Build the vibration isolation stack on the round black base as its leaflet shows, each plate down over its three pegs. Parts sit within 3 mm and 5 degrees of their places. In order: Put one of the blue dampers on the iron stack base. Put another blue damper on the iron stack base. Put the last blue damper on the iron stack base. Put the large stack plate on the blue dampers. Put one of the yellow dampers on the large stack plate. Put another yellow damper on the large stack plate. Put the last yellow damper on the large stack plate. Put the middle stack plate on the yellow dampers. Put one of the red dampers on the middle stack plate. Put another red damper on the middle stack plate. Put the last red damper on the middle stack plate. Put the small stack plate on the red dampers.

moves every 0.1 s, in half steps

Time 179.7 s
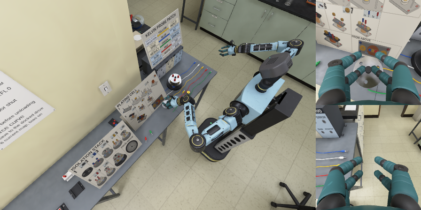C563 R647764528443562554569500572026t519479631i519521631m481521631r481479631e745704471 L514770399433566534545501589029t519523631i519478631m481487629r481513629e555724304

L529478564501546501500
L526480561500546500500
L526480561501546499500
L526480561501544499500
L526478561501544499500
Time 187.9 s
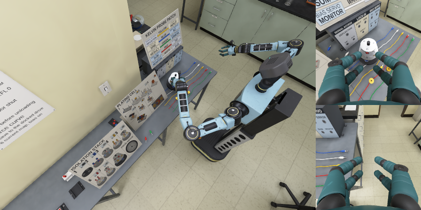C563 R648764528443562554569500572026t519479631i519521631m481521631r481479631e745704470 L536748434501566575600500499029t519523631i519478631m481480631r481520631e547726319

done
